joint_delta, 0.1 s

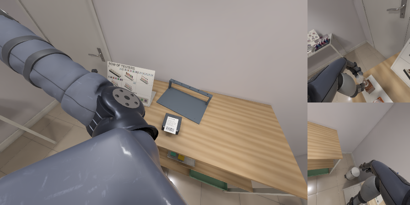R joints -51 82 99 121 95 -99 23, 351 -437 525, 0 0 -100, 100 0 0, 96, tips 15 -12 123, 21 106 124, 4 106 125, -13 107 122, -28 104 102. L joints 51 133 -125 104 -147 31 -24, -71 727 184, 16 15 -98, 65 -76 -1, 19, tips 15 -29 124, 24 -64 125, 6 -63 126, -10 -43 56, -22 -42 51. Torso joints 858. Base. Head 63 51. Camera 85 67 724, 29 56 -77, 89 -46 0

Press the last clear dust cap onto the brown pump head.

R499500499499499501499500 L537482467482477513516485t503480494i499508497m500511495r500500500l500500500 B500500500 E499500
